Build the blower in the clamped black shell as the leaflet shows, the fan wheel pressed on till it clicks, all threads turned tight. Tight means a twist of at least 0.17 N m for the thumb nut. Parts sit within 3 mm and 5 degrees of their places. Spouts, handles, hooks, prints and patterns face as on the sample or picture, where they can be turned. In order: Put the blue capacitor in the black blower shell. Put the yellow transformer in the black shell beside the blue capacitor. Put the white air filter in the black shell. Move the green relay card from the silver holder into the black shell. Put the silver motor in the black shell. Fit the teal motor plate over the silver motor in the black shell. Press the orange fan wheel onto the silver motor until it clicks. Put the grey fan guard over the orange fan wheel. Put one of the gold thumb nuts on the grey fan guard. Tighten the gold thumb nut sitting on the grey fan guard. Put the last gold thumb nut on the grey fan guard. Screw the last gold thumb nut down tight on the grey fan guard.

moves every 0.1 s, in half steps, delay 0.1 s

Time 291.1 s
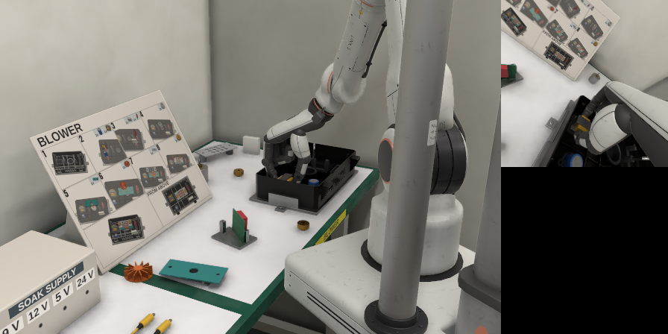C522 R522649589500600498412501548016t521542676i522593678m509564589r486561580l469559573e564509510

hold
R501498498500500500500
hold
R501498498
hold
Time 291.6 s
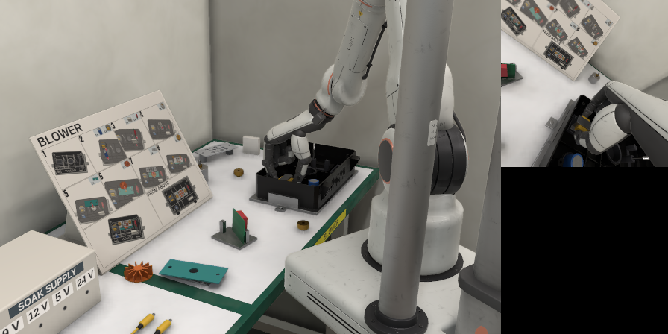C522 R522649589500600498412501548016t521542676i522593678m509564589r486561580l469559573e564509510

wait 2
R501500498t503521494i503479494
R501502498t501510498i501490498
Rt500499500i500501500
R502498499
Rt500499500i500502500
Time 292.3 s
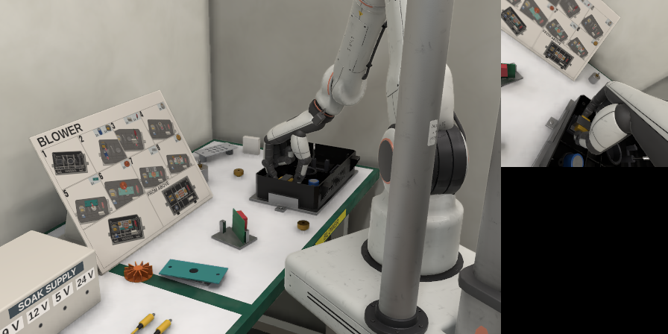C522 R522649589500600498412501548019t521540677i522595678m509564589r486561580l469559573e564509510

R501496498t500498500i500502500
R501484498t500496500i500503500
R501472498t500489500i500510500m500498507r500499502l501497504
R501460498t500487500i500513500m500497510r500497509l501496505
R500452500i500509500m500498511r500498506l501498507
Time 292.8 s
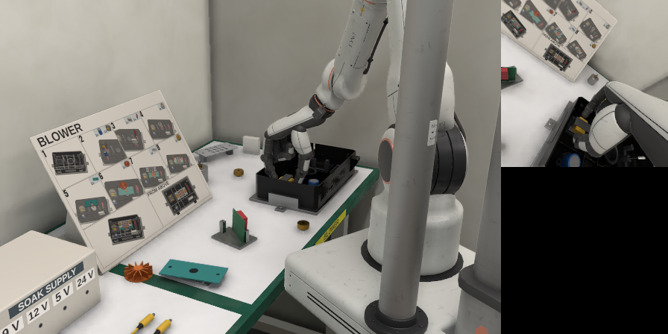C522 R522644589500600498412501548033t521529677i522605678m510562595r486559583l469556576e564508506

R497440512502498499500t500495500m499500509l500499505
R490434528505498497500m499501506r500500503
R479438559507498496500l500500502
R471452588510496494500m500500502r500500503l501500503
R467470603510496494500r500500503
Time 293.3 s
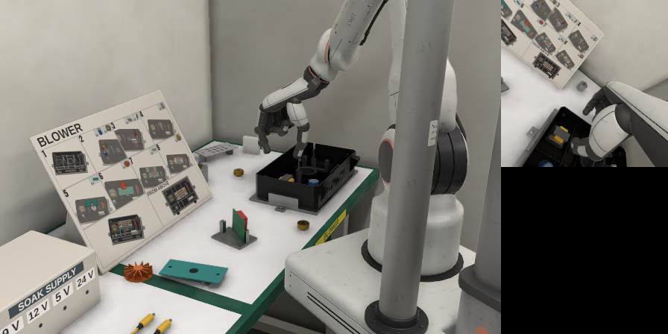C522 R518628602503600504411501546040t521524677i522608678m509562605r486558590l469555582e563507505

R465482609512496495500m500500501r500500503l501500502
R465494611514496494500l500500502
R467502609516498494500r500499502
R467508609518498497500
R469510610518496497500l501500500
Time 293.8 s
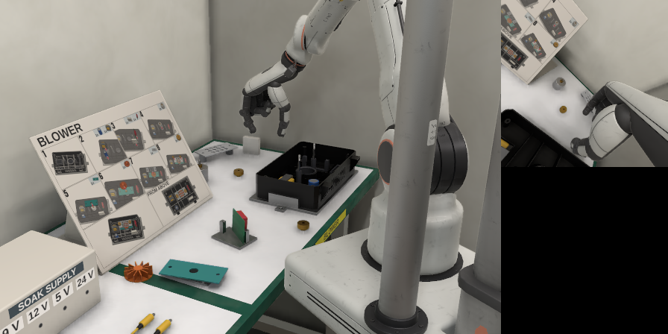C522 R509627633509599514410502543040t521524677i522608678m509562605r486557593l469555585e557519524

R470516608516496496500
R470522608516496496500
R473530605518496497500
R474532599517496499500
R480534578513496499500
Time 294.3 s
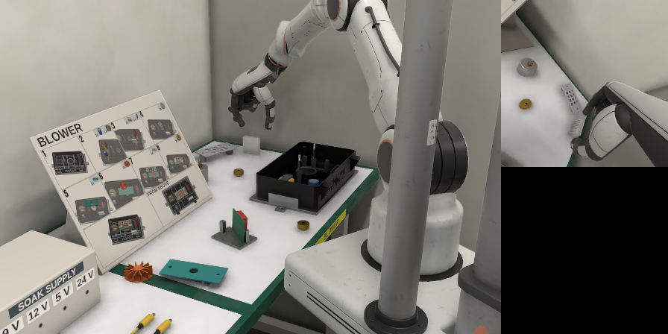C522 R501635665513596526408502540040t521524677i522609678m509562605r486557593l470555585e550541543

R488530551511498499500
R494526528
R499522510
R501514502
R501504498504498501500
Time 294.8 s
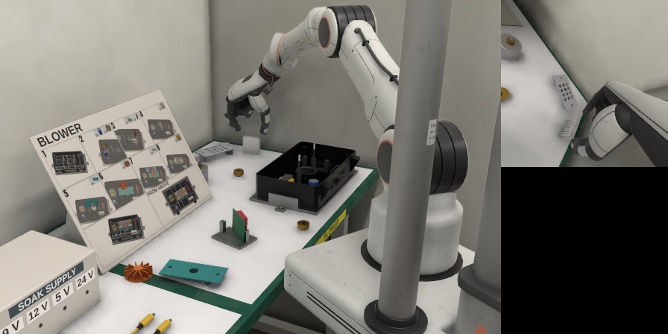C522 R499641671513595530408501539040t521524677i522609678m509562605r486557593l470555585e549550548

R501498498
hold
R502500499
R503516497
R503532497500502500500
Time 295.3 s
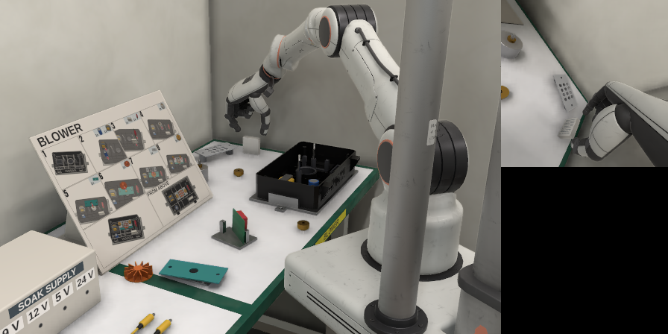C522 R500643671513594530408500539040t521524677i522609678m509562605r486557593l470555585e549550548

R503534497
R501524496
R501510498
hold
hold
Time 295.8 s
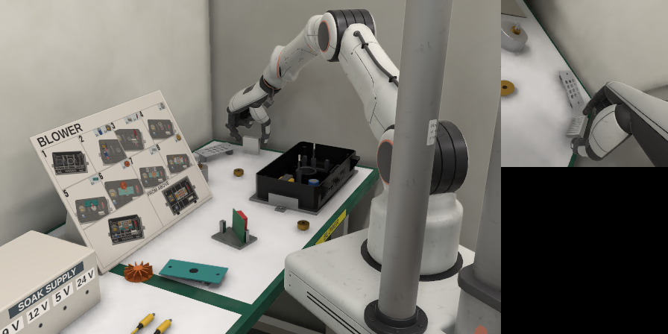C522 R500648671513594530408500539040t521524677i522609678m509562605r486557593l470555585e549552548

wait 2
Rt500504500i499498500
Rt500506500i499496500
Rt500506500i500495500
Rt500505500i500495500
Rt500504500i500495500
Rt500504500i500495500
